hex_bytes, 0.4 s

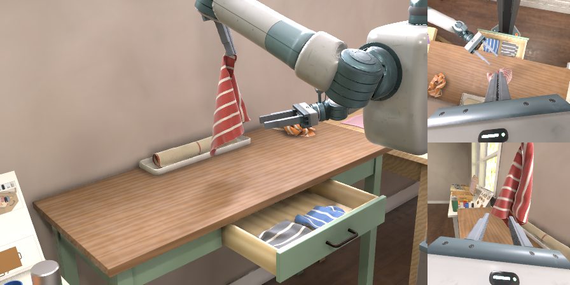R 154 537 1644, -98 11 -16, -16 0 99, 56. L 45 296 1668, 29 94 -18, -50 -1 -86, 2. Base. Camera 1622, -1 34 94, 100 4 0

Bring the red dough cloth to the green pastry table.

8008008008008008008FC7D27FB7F392E7FE4D6FEE800800800
